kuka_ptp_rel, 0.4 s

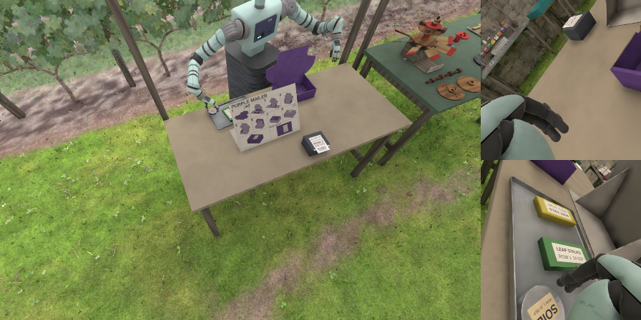R joints -31 39 45 101 118 -96 -39, 193 -548 817, 0 1 -100, 83 55 0, 68, tips 13 -1 105, 17 79 107, 4 80 105. L joints 30 49 -1 115 94 -108 38, 484 278 974, 0 0 -100, -87 50 0, 40, tips 13 -13 104, 18 -65 105, 3 -65 105. Torso joints 247. Base. Camera 1211 -1077 1964, -43 31 -85, 63 78 -3

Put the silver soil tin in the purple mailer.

R: PTP_REL {A1 1.10, A2 -0.94, A3 -1.04, A4 -1.60, A5 -1.41, A6 0.54, A7 -1.73}
R: GRIP(69.8)
R: SET_thumb({thumb_x 0.0, thumb_y -1.7, thumb_z 0.0})
R: SET_index({index_x -0.1, index_y -1.8, index_z -0.1})
R: SET_middle({middle_x -1.0, middle_y -0.2, middle_z 0.0})
L: PTP_REL {A1 0.14, A2 -0.03, A3 -0.15, A4 -0.02, A5 -0.05, A6 -0.05, A7 0.13}
L: GRIP(40.2)
